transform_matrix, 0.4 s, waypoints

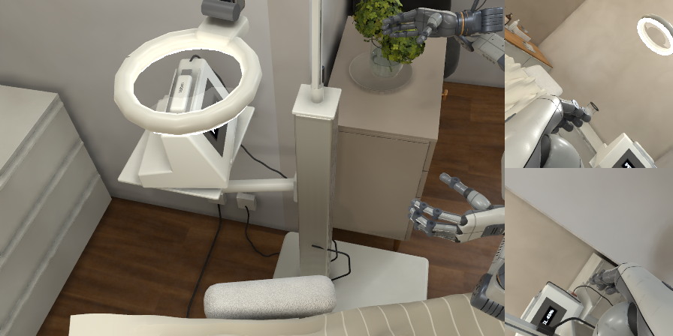R 421 -125 1197, 64 77 0, 77 -63 -10, 96, tips 15 -12 123, 21 106 124, 4 106 125, -13 107 122, -28 104 102. L 319 383 1214, 88 -48 2, -48 -87 -13, 85, tips 15 4 124, 21 -95 125, 4 -97 125, -13 -97 122, -28 -98 106. Camera 411 1003 2005, 25 -59 -77, -96 -28 -9
right matrix: 0.078 0.766 0.638 0.421 -0.069 -0.634 0.770 -0.125 0.995 -0.104 0.003 1.197; gripper: 0.096; thumb: 0.015 -0.012 0.123; index: 0.021 0.106 0.124; middle: 0.004 0.106 0.125; ring: -0.013 0.107 0.122; little: -0.028 0.104 0.102
left matrix: -0.077 -0.476 0.876 0.319 -0.106 -0.870 -0.482 0.383 0.991 -0.130 0.016 1.214; gripper: 0.085; thumb: 0.015 0.004 0.124; index: 0.021 -0.095 0.125; middle: 0.004 -0.097 0.125; ring: -0.013 -0.097 0.122; little: -0.028 -0.098 0.106

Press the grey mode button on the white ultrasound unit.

left matrix: 0.031 -0.562 0.827 0.393 -0.284 -0.798 -0.531 0.361 0.958 -0.218 -0.184 1.173; gripper: 0.055; thumb: 0.015 -0.009 0.125; index: 0.021 -0.080 0.125; middle: 0.004 -0.080 0.125; ring: -0.012 -0.081 0.122; little: -0.027 -0.087 0.109
